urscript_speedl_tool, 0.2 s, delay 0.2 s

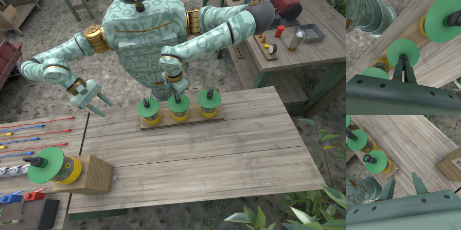R -348 522 355, 43 88 -20, -43 0 -90, 46. L -51 572 435, 0 100 0, 64 0 -76, 7. Base. Camera 1581, -11 86 50, 99 12 0

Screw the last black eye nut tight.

speedl(in_tool([0.000, 0.000, 0.000, 0.00, 0.00, 0.00]), a=5) # right
rq_move(149) # right
speedl(in_tool([-0.001, -0.002, 0.000, 0.01, 0.02, 2.11]), a=5) # left
rq_move(241) # left
set_base([0.000, 0.000, 0.00])
